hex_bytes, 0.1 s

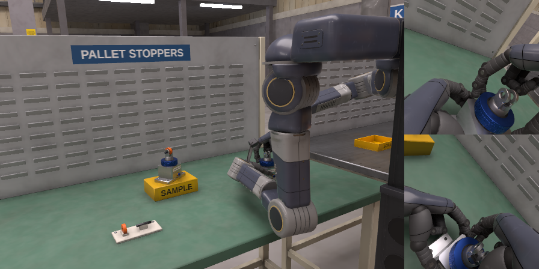R 244 379 1182, 2 100 0, -76 1 65, 65, tips 15 7 124, 24 86 125, 6 87 125, -10 40 65, -21 40 59. L 225 418 1174, 79 42 44, 49 0 -87, 58, tips 15 -11 124, 23 -84 125, 7 -84 126, -10 -43 56, -22 -42 51. Base. Camera 455, -1 22 98, 100 4 0

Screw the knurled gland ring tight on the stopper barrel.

7FF7F68048047FC61E5558008008008008008008008008008017FE80F8008008008008008008008008008CB800800800800800800800800800800800800800800800800800800
